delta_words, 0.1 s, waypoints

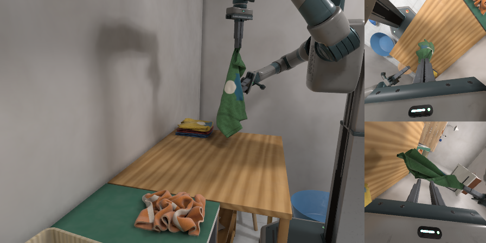R 333 187 1536, -48 15 -86, 20 -94 -28, 30. L 265 -39 1357, 1 100 0, -84 1 -54, 2. Base. Camera 1254, 0 24 97, 100 -1 0

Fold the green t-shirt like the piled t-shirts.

R left 5 up 15 near 12 tipnear 8 cw 3 tipright 13 L right 1 tipaway 0 close 2 B500499500
